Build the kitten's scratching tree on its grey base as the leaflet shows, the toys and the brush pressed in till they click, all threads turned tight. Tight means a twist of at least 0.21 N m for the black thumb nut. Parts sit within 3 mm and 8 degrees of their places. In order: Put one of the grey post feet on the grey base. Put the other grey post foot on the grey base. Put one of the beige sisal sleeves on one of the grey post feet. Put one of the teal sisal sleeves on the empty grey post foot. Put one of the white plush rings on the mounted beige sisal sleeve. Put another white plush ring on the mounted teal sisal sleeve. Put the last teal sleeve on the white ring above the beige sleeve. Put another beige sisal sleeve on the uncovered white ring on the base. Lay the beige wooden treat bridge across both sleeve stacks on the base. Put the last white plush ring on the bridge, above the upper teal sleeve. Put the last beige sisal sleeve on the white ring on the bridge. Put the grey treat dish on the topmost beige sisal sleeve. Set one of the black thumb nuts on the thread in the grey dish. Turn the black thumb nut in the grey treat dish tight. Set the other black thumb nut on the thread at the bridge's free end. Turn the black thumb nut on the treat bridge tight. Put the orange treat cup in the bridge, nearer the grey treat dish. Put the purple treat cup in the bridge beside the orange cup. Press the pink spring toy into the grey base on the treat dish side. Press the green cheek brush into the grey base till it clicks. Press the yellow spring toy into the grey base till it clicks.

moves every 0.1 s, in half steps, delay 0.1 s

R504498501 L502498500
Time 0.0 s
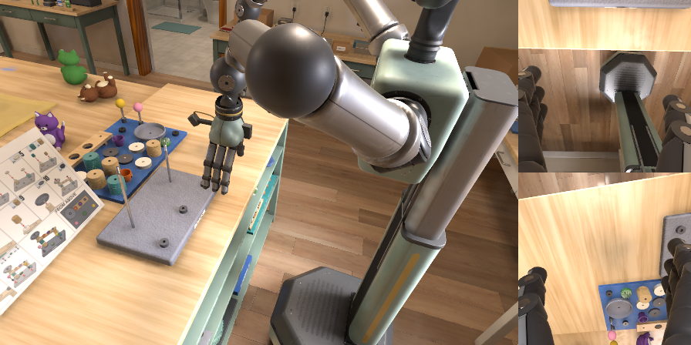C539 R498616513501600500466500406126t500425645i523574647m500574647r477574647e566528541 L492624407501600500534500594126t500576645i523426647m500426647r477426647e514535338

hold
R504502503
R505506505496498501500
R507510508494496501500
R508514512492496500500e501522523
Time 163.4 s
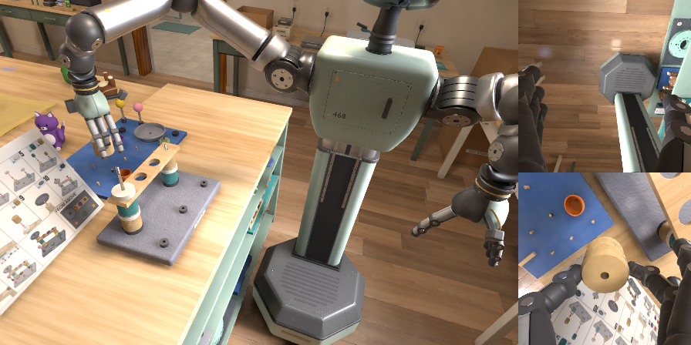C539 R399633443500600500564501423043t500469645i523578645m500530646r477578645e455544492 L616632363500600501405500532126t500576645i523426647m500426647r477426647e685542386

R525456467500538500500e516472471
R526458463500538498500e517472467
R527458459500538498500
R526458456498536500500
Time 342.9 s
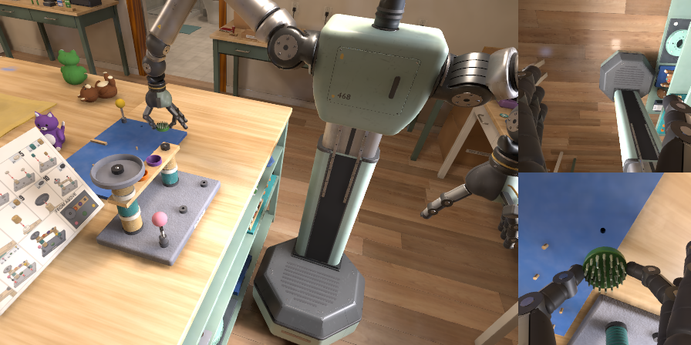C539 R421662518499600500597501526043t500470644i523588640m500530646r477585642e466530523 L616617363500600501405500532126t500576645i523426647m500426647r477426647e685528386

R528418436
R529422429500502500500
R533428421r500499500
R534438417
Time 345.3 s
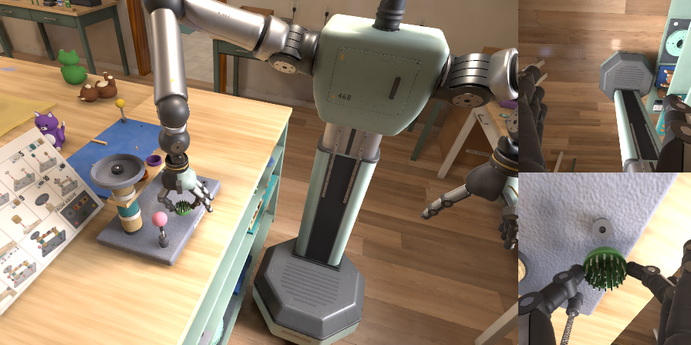C539 R457674420500600501597500523043t500470644i523587641m500530646r477578645e448547472 L616617362500600501405500532126t500576645i523426647m500426647r477426647e685528386

hold
hold
hold
hold
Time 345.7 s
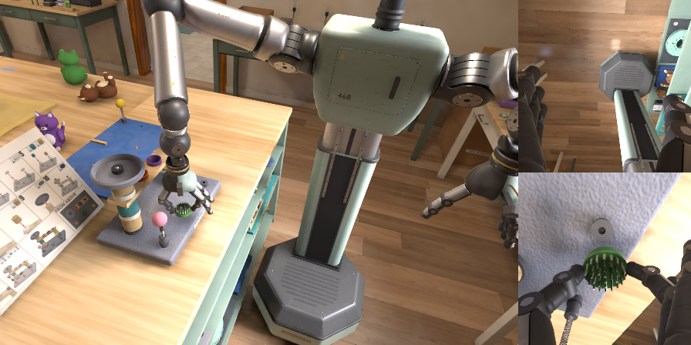C539 R457675420500600500597500523043t500470644i523587641m500530646r477578645e447548471 L616617363500600501405500532126t500576645i523426647m500426647r477426647e685528386

R500498500
R498498502
hold
hold
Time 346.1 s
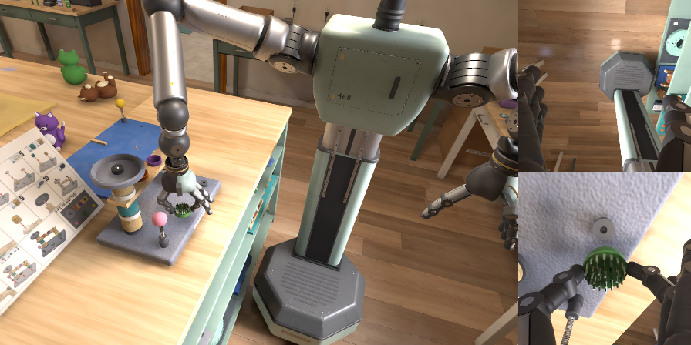C539 R457675420500600500597500523043t500470644i523587641m500530646r477578645e447548471 L616617363500600501405500532126t500576645i523426647m500426647r477426647e685528386

R501498504
R497498522
R494500540
R493504543
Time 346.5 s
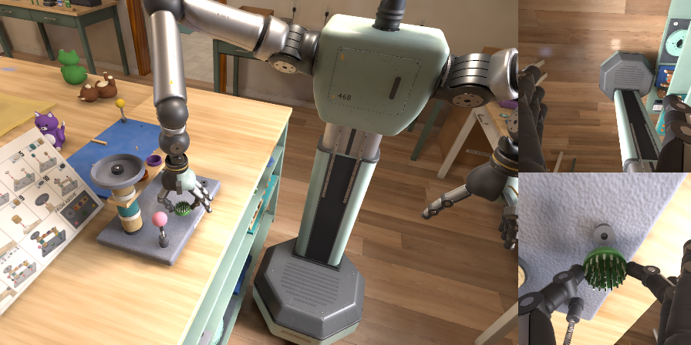C539 R456675422500600500597500523043t500470644i523587641m500530646r477578645e447548473 L616617362500600501405500532126t500576645i523426647m500426647r477426647e685528386

R496508540
R497510522
R498510508
R500510500
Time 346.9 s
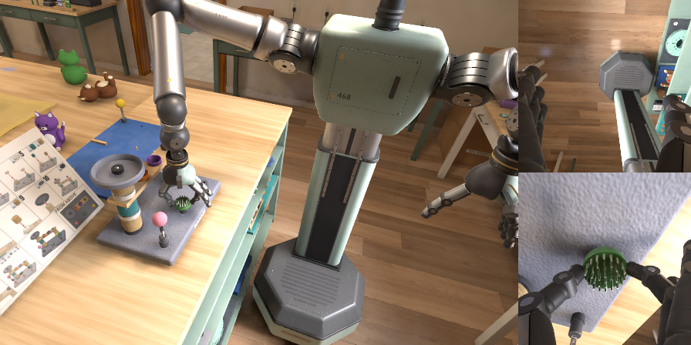C539 R455677429500600500597500523043t500470644i523587641m500530646r477578645e446550480 L616617363500600501405500532126t500576645i523426647m500426647r477426647e685528386

R502510500
hold
hold
hold
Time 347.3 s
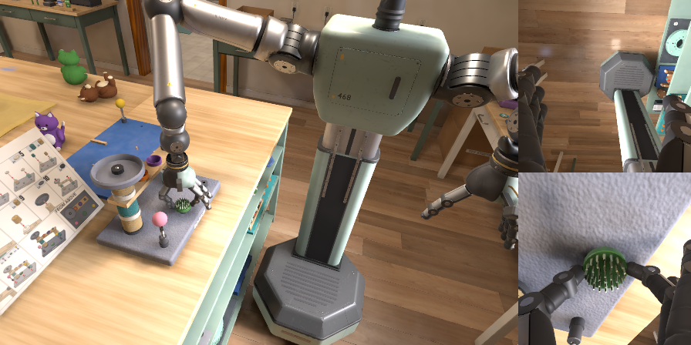C539 R455679429500600500597500523043t500470644i523587641m500530646r477578645e445552479 L616617363500600501405500532126t500576645i523426647m500426647r477426647e685528386

hold
R502498500
hold
R502500502
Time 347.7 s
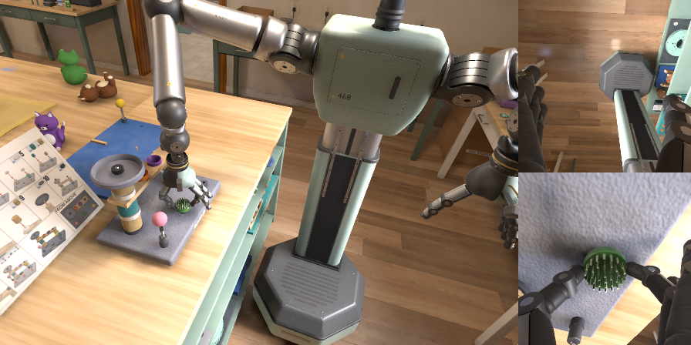C539 R455679429500600500597500523043t500470644i523587641m500530646r477578645e445552479 L616617363500600501405500532126t500576645i523426647m500426647r477426647e685528386

R502506502
R502510502
R502510502
R502514502
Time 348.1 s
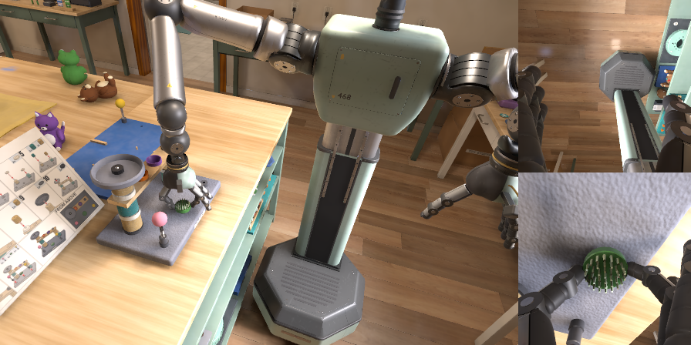C539 R455680429500600500597500523042t500470644i523587641m500530646r477578645e445552478 L616617363500600501405500532126t500576645i523426647m500426647r477426647e685528386

R502518502
R502520502
hold
hold
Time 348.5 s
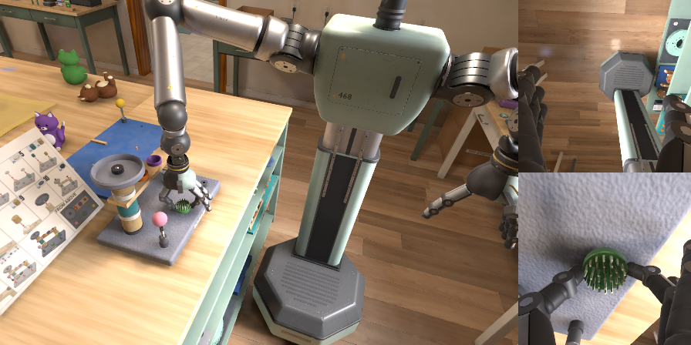C539 R455681428500600500597500523042t500469644i523587641m500529645r477578645e445552477 L617617363500600501405500532126t500576645i523426647m500426647r477426647e685528386

R499510504
R501502504
R501496504
R502492502
R502492502
